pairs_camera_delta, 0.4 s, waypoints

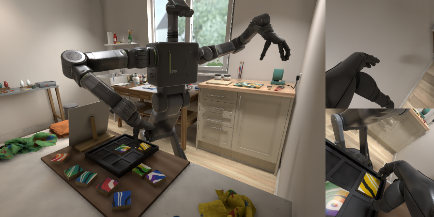R -91 159 797, 2 95 31, 61 -26 75, 59, tips 15 9 124, 24 84 125, 6 83 125, -10 41 60, -22 40 54. L 588 -269 904, 2 95 31, -49 -26 83, 96, tips 15 12 123, 21 -106 124, 4 -106 125, -13 -107 122, -28 -104 102. Base. Camera 470, -2 -95 -31

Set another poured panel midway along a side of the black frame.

R: position x=+30 y=+28 z=-86 rotation rx=+0.1 ry=+4.7 rz=+1.5 grip=-1 thumb thumb_x=+0 thumb_y=+1 thumb_z=+0 index index_x=+0 index_y=-1 index_z=+0 middle middle_x=+0 middle_y=-1 middle_z=+0 ring ring_x=+0 ring_y=-2 ring_z=+5 little little_x=+1 little_y=-1 little_z=+5 | L: position x=+0 y=+1 z=-1 rotation rx=+0.4 ry=-0.1 rz=+0.2 | base forward=+0 left=+0 turn_left=+0.0
